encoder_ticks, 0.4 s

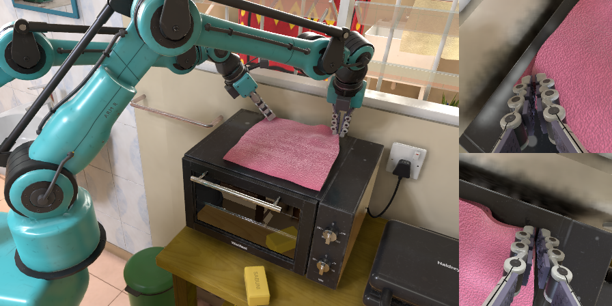R joints 57 44 107 15 76 -46, 476 -754 295, 34 -7 -94, -23 -97 -1, 5. L joints -53 62 99 10 53 -15, 538 -559 294, 26 -56 -79, -91 -42 1, 3. Torso joints 293. Camera -456 -592 784, 84 12 -54, 15 -99 1
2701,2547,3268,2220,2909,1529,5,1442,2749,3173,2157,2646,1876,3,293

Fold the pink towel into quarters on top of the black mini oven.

2705,2524,3241,2220,2911,1525,5,1439,2724,3151,2155,2645,1880,1,294
